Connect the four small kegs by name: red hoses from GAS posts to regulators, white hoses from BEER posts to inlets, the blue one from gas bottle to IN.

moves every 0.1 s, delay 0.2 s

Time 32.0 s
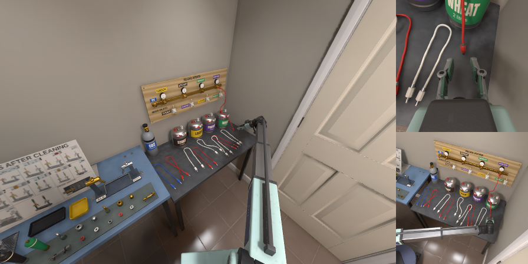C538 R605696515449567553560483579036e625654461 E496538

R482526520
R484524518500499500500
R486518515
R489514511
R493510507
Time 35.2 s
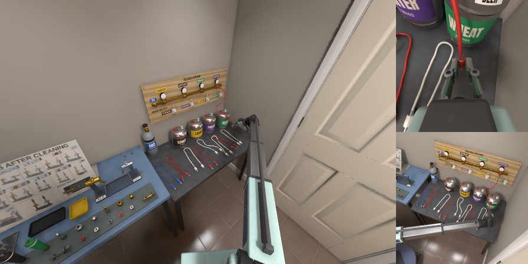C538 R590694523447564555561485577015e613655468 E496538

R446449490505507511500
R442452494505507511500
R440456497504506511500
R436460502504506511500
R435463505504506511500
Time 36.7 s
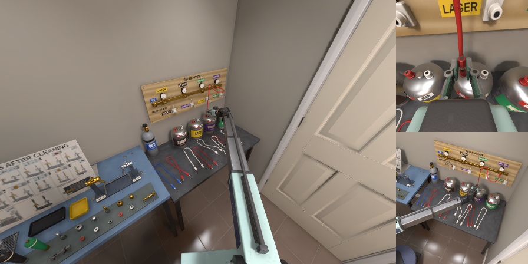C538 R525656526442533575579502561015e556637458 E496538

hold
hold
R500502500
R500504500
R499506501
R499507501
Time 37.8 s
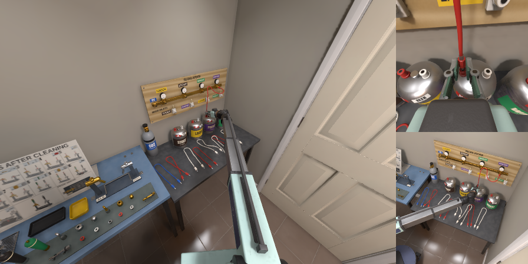C538 R524661527442533575579501561015e555641459 E496538

R500507500
R500508500499500500500
R500509501
R500511501
R499510501
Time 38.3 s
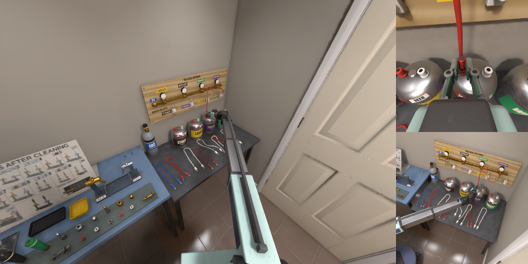C538 R524662527442532575579502561015e555643460 E496538

R499510501498499499500
R499512502
R499513502
R499514502
R499516503
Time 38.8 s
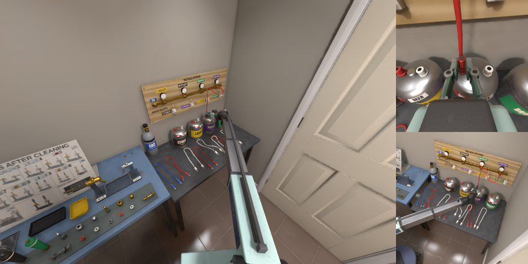C538 R524664527441532574579502561015e556644461 E496538

R498517503
R498516503497499498500
R498517503
R498520503
R498522503
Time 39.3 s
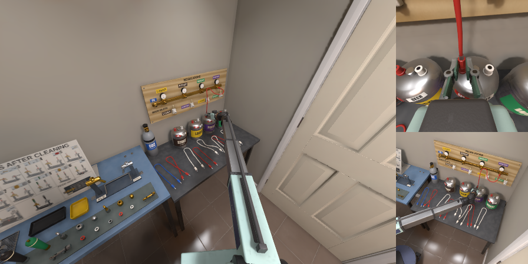C538 R524665528441533574579502561015e556646461 E496538

R498524504
R498526504
R500503503499500500500
hold
hold
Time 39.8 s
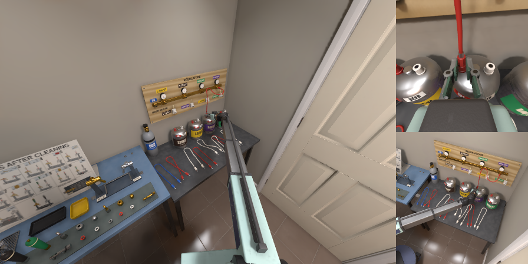C538 R524667528441532574579502561015e556647461 E496538

hold
hold
hold
R500496501
R500496500
hold
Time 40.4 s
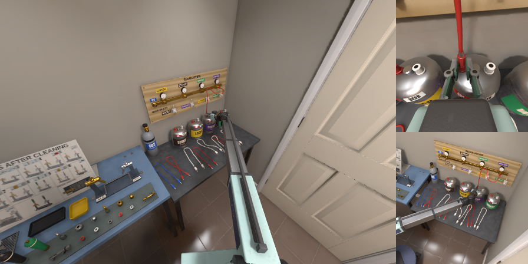C538 R524667527441533574579502561015e556646460 E496538

hold
R500499499500500500500
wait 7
R500499500500500500521
hold
hold
hold
R501501499
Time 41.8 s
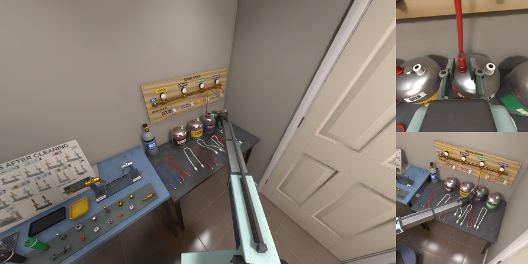C538 R524667527441533574579502561036e556646460 E496538

R503499496
R507498491501500501500
R514499482
R522502472499500501500
R529504463494502502500
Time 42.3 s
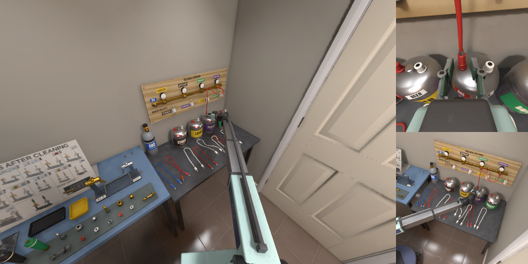C538 R525666525441532574579502561036e557646459 E496538

R534505458489504505500
R534505456480508508500
R534505457473512511500
R532504460466517513500
R530503462463520514500
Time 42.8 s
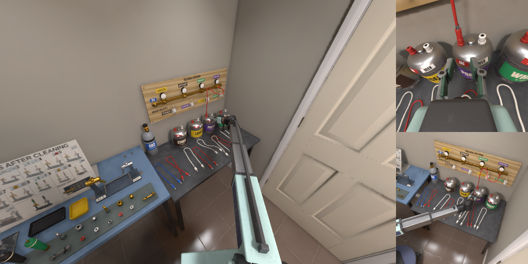C538 R538668508443540572582518555036e566645444 E496538

R530503463462523514500
R529502463463526513500
R525504462463528512500
R520505462464530511500
R510507462466532509500
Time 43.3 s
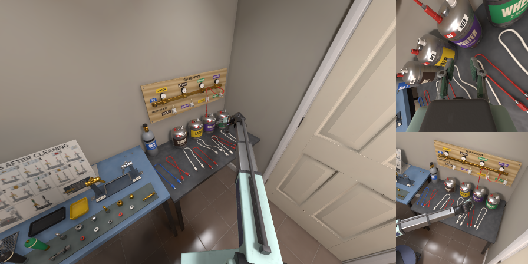C538 R552669491454566559584553506036e573633433 E496538

R501510461467534507500
R491512460469536505500
R485514459470537503500
R481515459472539501500
R480515459473540499500
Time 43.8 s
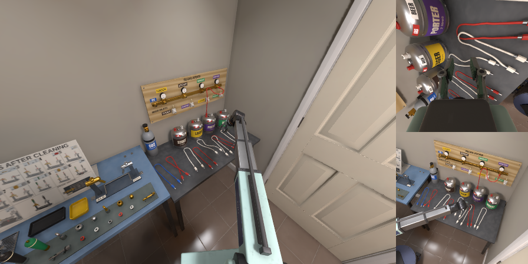C538 R554673474470587540563549440036e569625427 E496538

R480515459475541498500
R480515459476542496500
R481516459478542493500
R480516460480542491500
R480516459482543489500
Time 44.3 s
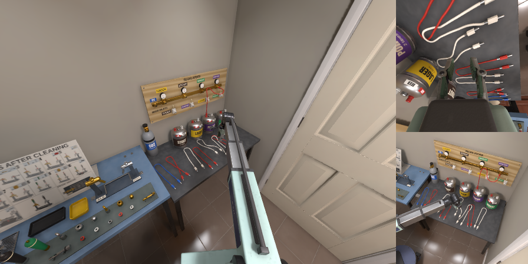C538 R545680455490598515512516402036e552625422 E496538

R480516459484543487500
R480516459486542484500
R481517461488541483500
R485520464490536484500
R489523469492530486500
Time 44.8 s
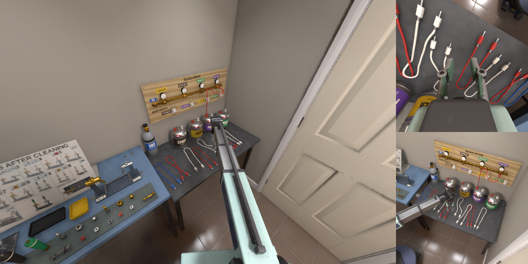C538 R536687437511599490451496413036e534630418 E496538

R494526477495520490500
R497526484497512494500
R500521491498506497500
R501515495
R501508498
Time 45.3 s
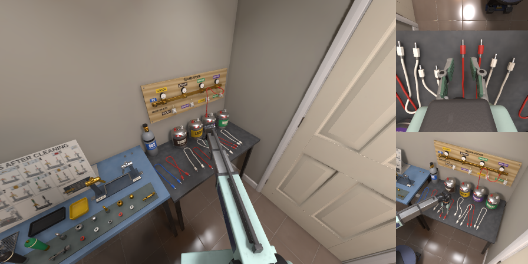C538 R532698426521595475423500436036e524641415 E496538

hold
hold
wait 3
R499500501
hold
hold
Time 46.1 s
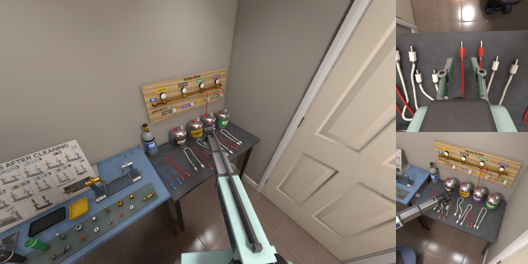C538 R533701425521594474422500437036e524645415 E496538

hold
R500501500
R501503499
R502507498
R503512497
R504517496
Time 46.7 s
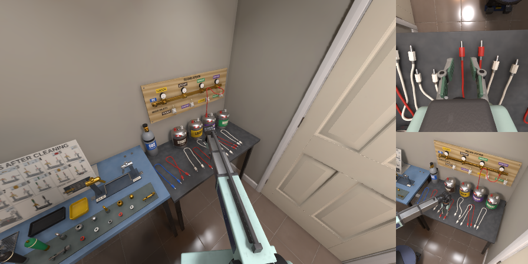C538 R533701425521594474422500437036e524645415 E496538

R505521495
R505523494
R505521494
R504517495
R503511497
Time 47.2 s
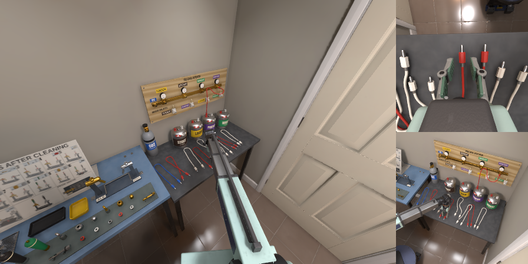C538 R534710423521594474422500437036e525652413 E496538

R502508498
hold
hold
R500501500500500499464
hold
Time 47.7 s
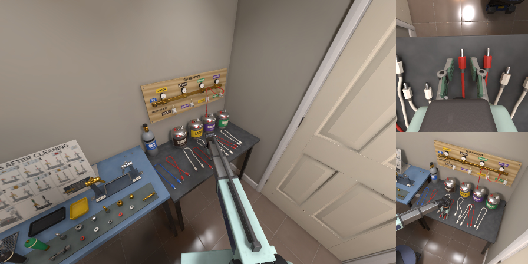C538 R536714422521594474422500437036e526656412 E496538

hold
hold
hold
hold
hold
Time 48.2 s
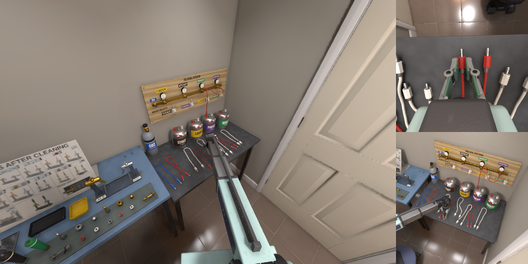C538 R535714422521594474422500437015e526656412 E496538

R501498501
R500495501
R499488501
R499483501
R499480501
R499480501
R499483501
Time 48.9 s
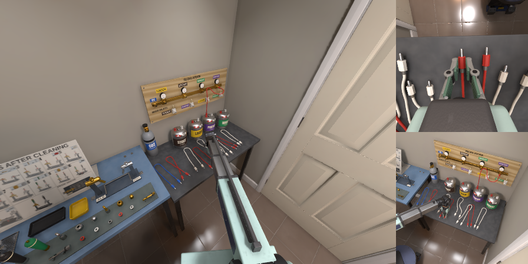C538 R535710422522594474422501437015e526653412 E496538

R499488501
hold
hold
hold
hold
